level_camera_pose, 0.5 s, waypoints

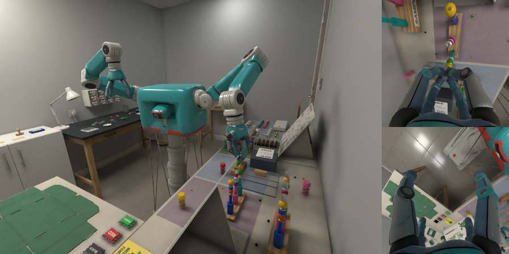R -366 98 917, 0 100 0, 85 0 -53, 126, tips 0 -73 123, 72 0 123, 0 72 123, -72 0 123. L 174 311 612, 15 98 -12, -96 12 -26, 7, tips 0 11 123, 10 0 123, 0 -10 123, -10 0 123. Base. Camera 496, -1 29 96, 100 5 0
R409525479500600500585500447126t500500500i500500500m500500500r500500500 L543578403515598488404512474007t500500500i500500500m500500500r500500500 B500500500

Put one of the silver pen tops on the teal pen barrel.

L543583403507599492403505474000t500494497i489500494m500510495r510500495
